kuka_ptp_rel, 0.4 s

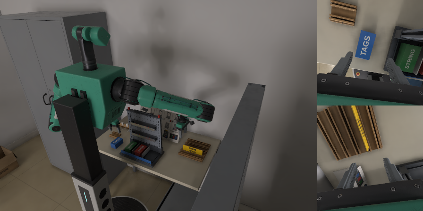R joints 54 57 -90 98 61 -63 -34, 512 -351 186, 5 -2 -100, -99 12 -5, 59. L joints -11 28 -36 122 7 -88 45, 335 173 166, 20 1 -98, 4 -100 0, 76. Torso joints 923. Base. Camera -706 -856 1149, 76 44 -48, 49 -87 -4

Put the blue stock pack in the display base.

R: PTP_REL {A1 -0.01, A2 -0.02, A3 0.00, A4 -0.07, A5 0.04, A6 0.03, A7 -0.06}
L: PTP_REL {A1 -1.57, A2 2.08, A3 -1.22, A4 -8.22, A5 -1.77, A6 13.07, A7 -3.26}
